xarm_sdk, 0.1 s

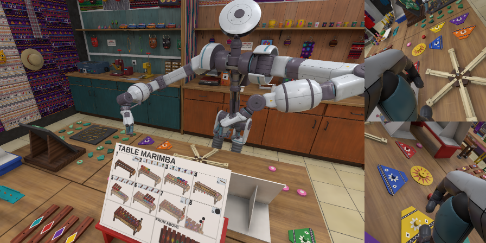R 643 -397 917, -1 1 -100, 58 81 0, 15, tips 24 31 133, 26 80 134, 8 54 92. L 424 202 1022, 0 1 -100, -65 76 0, 24, tips 24 -27 133, 25 -89 135, 9 -54 93. Base. Camera 1234 590 1536, -68 -60 -43, -66 75 1
right.set_servo_cartesian([642.8, -397.3, 916.7, 179.8, -0.5, 144.4])
right.set_gripper_position(108)
right.move_thumb(24.3, 31.5, 132.6)
right.move_index(26.2, 79.9, 133.6)
right.move_middle(8.2, 54.0, 91.7)
left.set_servo_cartesian([423.8, 202.0, 1022.1, 179.8, 0.4, -139.7])
left.set_gripper_position(172)
left.move_thumb(23.9, -27.2, 133.4)
left.move_index(24.9, -89.2, 135.5)
left.move_middle(8.6, -54.4, 93.0)
base.move(0.0, 0.0, 0.0)

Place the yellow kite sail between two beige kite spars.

right.set_servo_cartesian([674.6, -387.5, 871.7, 179.6, 0.2, 148.9])
right.set_gripper_position(117)
right.move_thumb(24.0, 31.9, 133.1)
right.move_index(25.2, 83.9, 135.6)
right.move_middle(8.1, 54.1, 93.6)
left.set_servo_cartesian([423.5, 202.1, 1022.0, 179.8, 0.3, -139.7])
left.set_gripper_position(173)
left.move_thumb(24.1, -26.8, 133.1)
left.move_index(24.9, -89.3, 135.6)
left.move_middle(8.6, -54.4, 93.1)
